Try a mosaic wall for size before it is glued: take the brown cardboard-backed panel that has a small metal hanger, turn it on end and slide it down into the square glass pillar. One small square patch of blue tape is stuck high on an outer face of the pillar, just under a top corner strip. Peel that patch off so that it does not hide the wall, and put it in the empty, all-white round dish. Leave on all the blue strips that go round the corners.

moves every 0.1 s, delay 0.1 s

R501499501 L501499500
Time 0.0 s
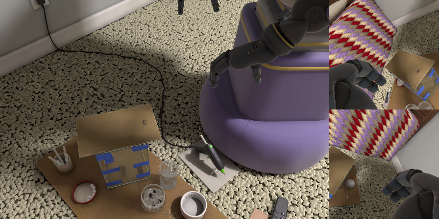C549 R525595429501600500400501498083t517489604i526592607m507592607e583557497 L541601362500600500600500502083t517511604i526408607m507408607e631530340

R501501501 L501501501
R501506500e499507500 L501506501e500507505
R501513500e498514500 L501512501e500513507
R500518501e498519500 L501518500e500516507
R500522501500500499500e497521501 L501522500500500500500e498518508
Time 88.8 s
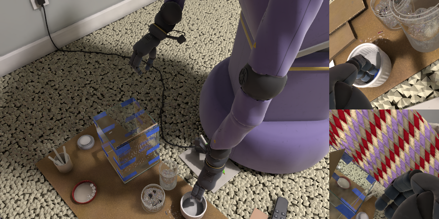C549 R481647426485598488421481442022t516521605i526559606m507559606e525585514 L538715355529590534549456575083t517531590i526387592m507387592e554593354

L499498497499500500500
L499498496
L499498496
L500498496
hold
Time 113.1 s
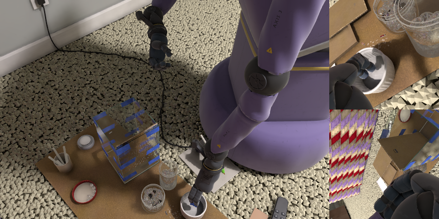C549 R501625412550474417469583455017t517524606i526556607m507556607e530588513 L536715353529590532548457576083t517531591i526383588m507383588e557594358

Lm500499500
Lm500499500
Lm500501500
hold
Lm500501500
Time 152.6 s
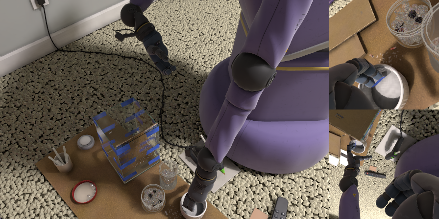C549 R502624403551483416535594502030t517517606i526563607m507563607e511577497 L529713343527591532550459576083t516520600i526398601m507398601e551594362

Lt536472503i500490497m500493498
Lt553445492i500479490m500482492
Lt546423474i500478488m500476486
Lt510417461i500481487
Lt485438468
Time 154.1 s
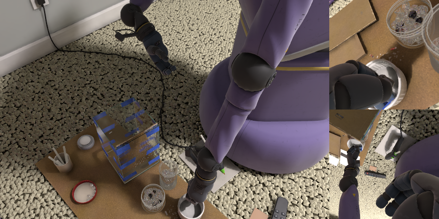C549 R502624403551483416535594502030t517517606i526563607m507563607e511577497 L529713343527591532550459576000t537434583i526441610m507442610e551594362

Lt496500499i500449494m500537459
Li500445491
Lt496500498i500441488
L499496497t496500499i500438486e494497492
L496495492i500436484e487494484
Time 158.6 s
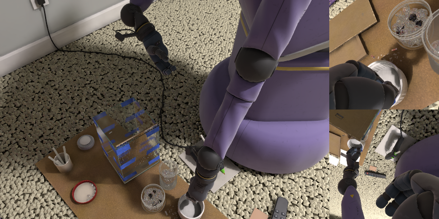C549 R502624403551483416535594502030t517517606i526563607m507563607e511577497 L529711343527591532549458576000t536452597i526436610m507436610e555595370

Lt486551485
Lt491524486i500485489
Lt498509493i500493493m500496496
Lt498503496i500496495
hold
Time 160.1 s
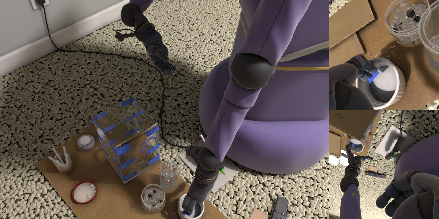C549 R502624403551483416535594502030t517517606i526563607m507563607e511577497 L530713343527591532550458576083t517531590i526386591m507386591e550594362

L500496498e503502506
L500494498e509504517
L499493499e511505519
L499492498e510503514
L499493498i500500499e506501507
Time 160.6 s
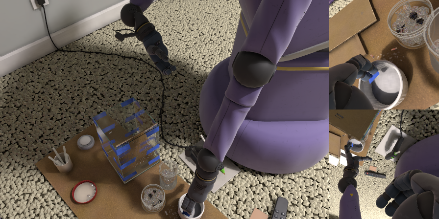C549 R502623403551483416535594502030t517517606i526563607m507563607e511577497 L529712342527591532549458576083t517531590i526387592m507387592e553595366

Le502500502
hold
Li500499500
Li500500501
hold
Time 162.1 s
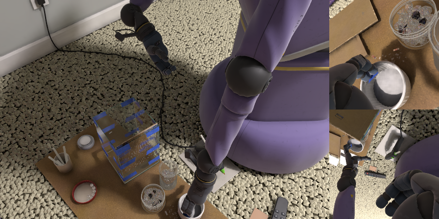C549 R502624403551483416535594502030t517517606i526563607m507563607e511577497 L528712341527591532550458576083t517531590i526387592m507387592e546591354

L498496497e498499497
L498496498e499500499
hold
L500497500i500499500
hold
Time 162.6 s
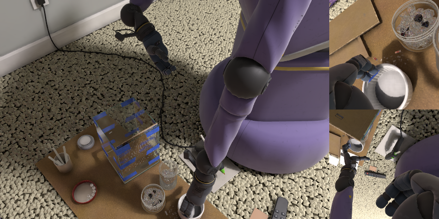C549 R502623403551483416535594502030t517517606i526563607m507563607e511577497 L528712340527591532549458576083t517531590i526387592m507387592e544590353

hold
hold
hold
hold
Li500500499
hold
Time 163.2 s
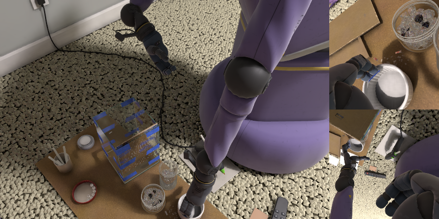C549 R502624403551483416535594502030t517517606i526563607m507563607e511577497 L528712340527591532550459576083t517531590i526387592m507387592e545591353

L502498500499500501500e499500500
L502499500496500503500e499501503
L502500501495500504500
L502500502496500505500
L502500502496500505500e512506515
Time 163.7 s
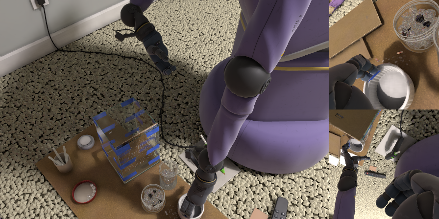C549 R502624403551483416535594502030t517517606i526563607m507563607e511577497 L528713340524593528551463578083t517531590i526387592m507387592e546591355

L501499503497500504500i500499500
L500498501497501502500
L502497498496507499500
L504497497495513496500
L506497495494515495500
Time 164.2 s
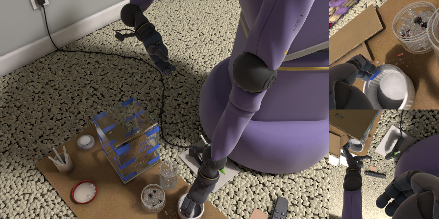C549 R502623403551483416535594502030t517517606i526563607m507563607e511577497 L528713340521596521557471577083t517531590i526387592m507387592e551594361

L505496494494515495500
L504496495494515494500i500500501
L503496494494514494500
L503497494494514495500
L503496494494515495500e497500498
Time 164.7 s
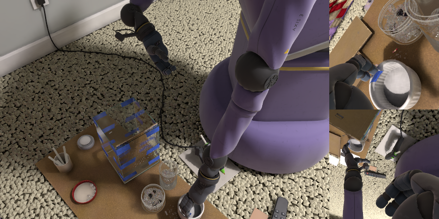C549 R502624403551483416535594502030t517517606i526563607m507563607e511577497 L531713337534594502573472562083t517531590i526387592m507387592e552594361

L503496494494515494500e495499498
L502495493495515494500e496499498
L502496495495515495500e497500499
L501496495495513496500e498500500
L501496497497508497500
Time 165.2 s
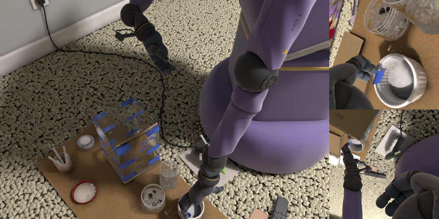C549 R502623403551483416535594502030t517517606i526563607m507563607e511577497 L533712333542589481585469542083t517531590i526387592m507387592e552594361

L500497500
hold
hold
hold
hold
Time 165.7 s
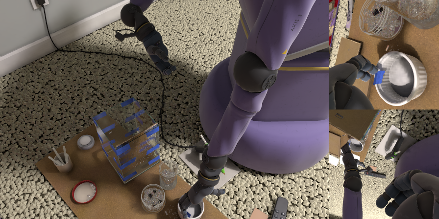C549 R502624403551483416535594502030t517517606i526563607m507563607e511577497 L533712332543587476587468537083t517531590i526387592m507387592e551594361

L500497501
hold
hold
L500497500499501500500
L500496498497506498500e505501503
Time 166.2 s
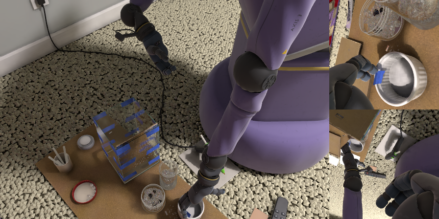C549 R502624403551483416535594502030t517517606i526563607m507563607e511577497 L533712332543587476587468537083t517531590i526387592m507387592e551594361

L501495496496512495500e504501502
L501495495495515494500e501500500
L500495494494515494500e499500500
L500495494494515495500i500501500e499500499
L498495495494515495500e499500499
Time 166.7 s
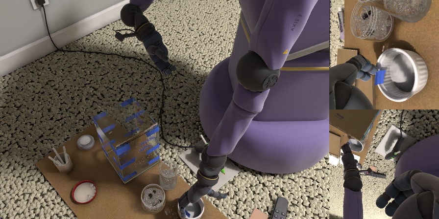C549 R502624403551483416535594502030t517517606i526563607m507563607e511577497 L533711330543582462590464523083t517531590i526387592m507387592e553594362

L499494494494515495500e499500499
L498494495494515495500e499499500
L498494496495515495500i500499500e499500500
L498495496495514495500e499500500
L499496498497508497500
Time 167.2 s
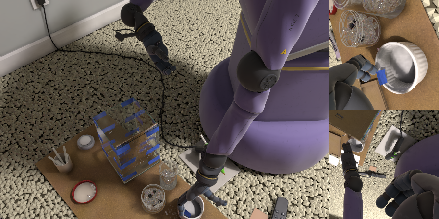C549 R502623403551483416535594502030t517517606i526563607m507563607e511577497 L531709326536572441590456501083t517531590i526388592m507388592e554594362

hold
L500497500
hold
hold
L499496499497507498500
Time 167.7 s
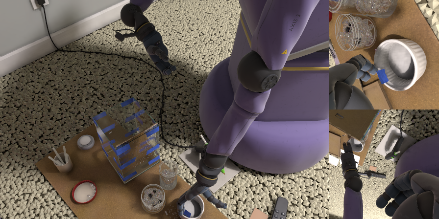C549 R502624403551483416535594502030t517517606i526563607m507563607e511577497 L531708325533569435588452494083t517531590i526387592m507387592e554594362

L498495497494513495500
L497494495494515495500
L496494495494515495500
L497494496494515494500
L496494497494515494500
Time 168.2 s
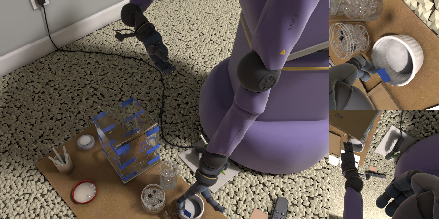C549 R502624403551483416535594502030t517517606i526563607m507563607e511577497 L529707323522560423581445480083t517531590i526387592m507387592e553594361

L496494497494515495500
L496494497494514495500
L495494498494515495500
L494494499494515495500
L496494499494514494500e502500500
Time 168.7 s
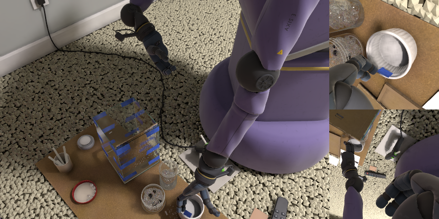C549 R502624403551483416535594502030t517517606i526563607m507563607e511577497 L526705321504549413567434466083t517531590i526387592m507387592e553594361

L495494499494513495500e502500500
L497496500496509497500
hold
hold
hold
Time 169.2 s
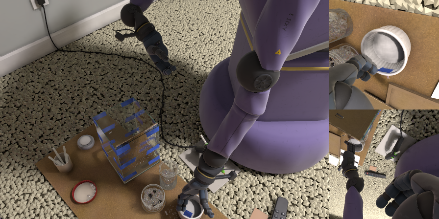C549 R502624403551483416535594502030t517517606i526563607m507563607e511577497 L523703320491542410554426460083t517531590i526387592m507387592e553594361

L498496500498506498500
L495495500495512495500
L494495500494515494500
L493495500494515495500e501500500
L494495500494515495500e503500500
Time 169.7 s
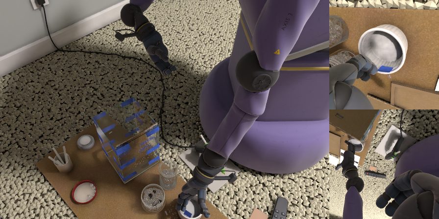C549 R502624403551483416535594502030t517517606i526563607m507563607e511577497 L522702320482538409546422458083t517531590i526387592m507387592e553594361

L494495502494515494500i500501500
L493495502494515494500
L493495502495515495500
L494495502495515495500i500499500e499499499
L495496503494514494500e495499500
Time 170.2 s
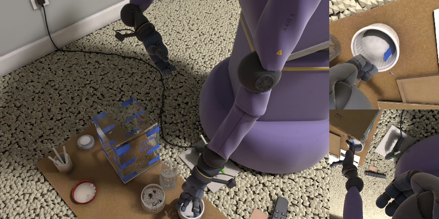C549 R502624403551483416535594502030t517517606i526563607m507563607e511577497 L517701321458531415522412457083t517531590i526388592m507388592e555594361

L494496504494514494500e496499500
L495496503494514495500e499500499
L497496502496509497500e499500499
Le499500500
hold
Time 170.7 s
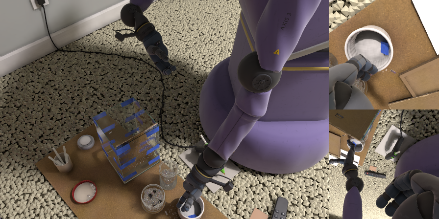C549 R502624403551483416535594502030t517517606i526563607m507563607e511577497 L514700323441527424504407463083t517531590i526387592m507387592e554594361

hold
hold
hold
hold
hold
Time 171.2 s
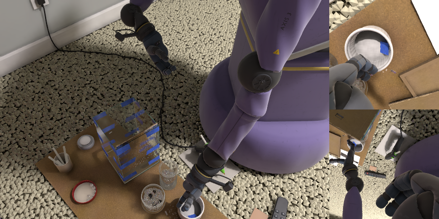C549 R502624403551483416535594502030t517517606i526563607m507563607e511577497 L513700323441527424504407463083t517531590i526387592m507387592e554594361

L500498501
Le499501504
hold
L502497499500500500500e502501503
Le499500502
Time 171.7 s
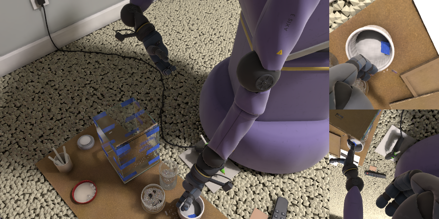C549 R502624403551483416535594502030t517517606i526563607m507563607e511577497 L513700323441527424504407463083t517531590i526387592m507387592e554594362

L500497501
hold
hold
hold
hold
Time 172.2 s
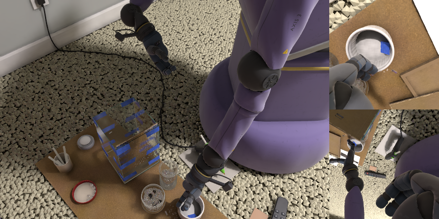C549 R502624403551483416535594502030t517517606i526563607m507563607e511577497 L513700323441527424504407463083t517531590i526387592m507387592e554594362

Le496500503
L500498501
L501499502501500500500e496500503
L500498502e501501504
L501497500e500500502
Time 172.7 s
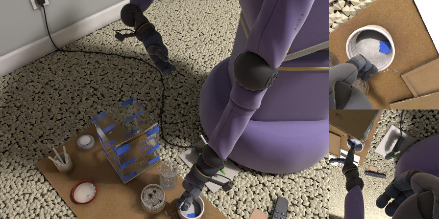C549 R502624403551483416535594502030t517517606i526563607m507563607e511577497 L513700323441528424504407463083t517531590i526387592m507387592e553594363

Le497499501
L500497501
hold
hold
L504495499500501500500e507503516
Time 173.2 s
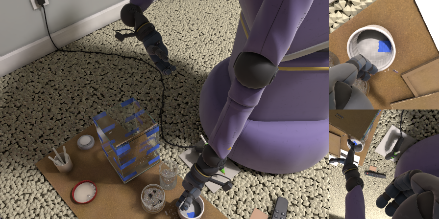C549 R502624403551483416535594502030t517517606i526563607m507563607e511577497 L513700323441528424504407463083t517531590i526387592m507387592e553594364

L503489500e519505530
L504486501e527504531
L501485501
L500487501
L501485499
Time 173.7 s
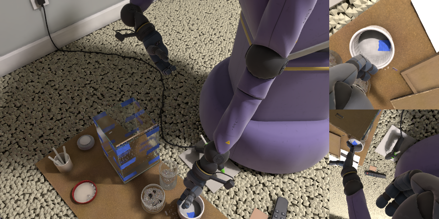C549 R502624403551483416535594502030t517517606i526563607m507563607e511577497 L514696323440528425503407463083t517531590i526387592m507387592e563596374

L501483499
L502482502
L503482503e527495485
L503483503e522495486
L502483502e518495489
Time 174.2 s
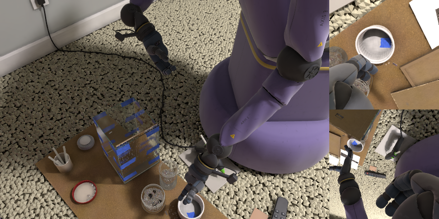C549 R502624404551483416535594502030t517517606i526563607m507563607e511577497 L515688323440528425504407463083t517531590i526387592m507387592e580594369

L503478502e522493489
L507464503e533487483
L510455506e538481476
L512456507e534481480
L511463506e526484489
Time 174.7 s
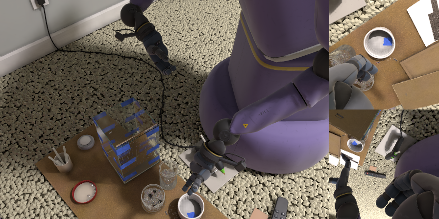C549 R502623403551483416535594502030t517517606i526563607m507563607e511577497 L518672326440528425504407463083t517531590i526387592m507387592e596588360

L506479503e512492497
Le502499500
hold
hold
hold
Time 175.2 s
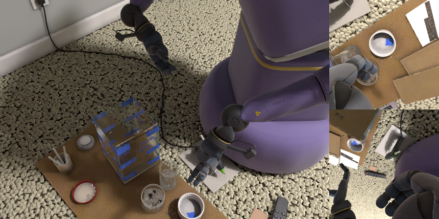C549 R502624403551483416535594502030t517517606i526563607m507563607e511577497 L521662327440528425504407463083t517531590i526387592m507387592e604583357

hold
L500499500500499500500
L501500500
hold
hold
